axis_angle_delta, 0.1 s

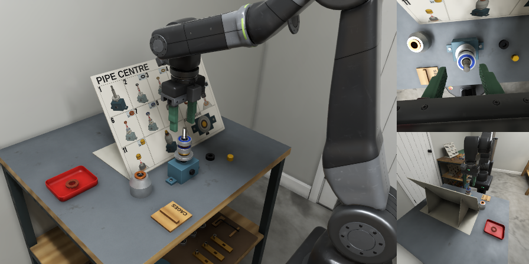R 531 12 176, 0 0 -100, 1 -100 0, 53. Base. Camera 12 556 598, 56 -65 -51, -74 -67 5

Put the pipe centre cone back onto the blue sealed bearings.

position: 1.3 3.5 0.5; rotation: -0.05 1.00 0.01 0.2; gripper: 7.3
base: 0.0 0.0 0.0
